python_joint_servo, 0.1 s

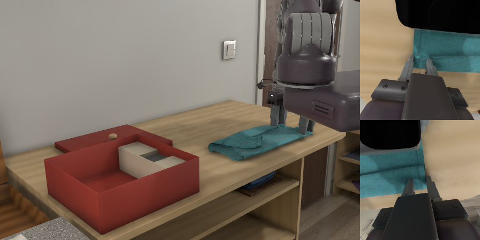R joints -14 52 14 110 -52 -4 45, 405 -89 17, 9 9 -99, 36 -93 -5, 34. L joints -28 69 20 46 -3 49 -133, 517 -46 17, -3 6 -100, -28 96 7, 34. Torso joints 855. Base. Camera -724 779 456, 91 -32 -28, -33 -94 -2
right.servo_j([-0.246, 0.911, 0.247, 1.927, -0.902, -0.078, 0.787])
right.gripper.move(0.034)
left.servo_j([-0.495, 1.200, 0.344, 0.803, -0.057, 0.852, -2.324])
left.gripper.move(0.034)
torso.move(0.855)
base.move(0.000, 0.000, 0.000)

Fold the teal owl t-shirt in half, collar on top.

right.servo_j([-0.257, 0.907, 0.262, 1.918, -0.888, -0.078, 0.784])
right.gripper.move(0.024)
left.servo_j([-0.488, 1.183, 0.359, 0.823, -0.058, 0.834, -2.329])
left.gripper.move(0.024)
